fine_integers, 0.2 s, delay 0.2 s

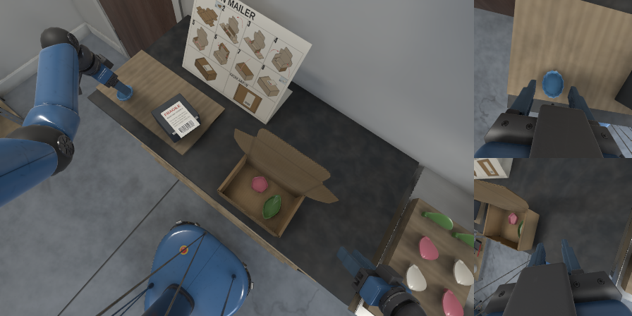R 457 -258 147, 35 47 -81, 43 -85 -31, 34. L 453 633 69, 25 1 -97, 3 -100 0, 66. Base. Camera 310 28 726, 28 16 -95, 62 -78 5
45724,-25780,14746,-25977,-5024,-6411,3431,45301,63339,6887,-31123,-488,-3971,6586,0,0,0

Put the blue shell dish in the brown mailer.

45737,-25791,14737,-25976,-5023,-6410,3431,45425,63077,4965,-31113,-486,-4159,7786,-7,-16,-2
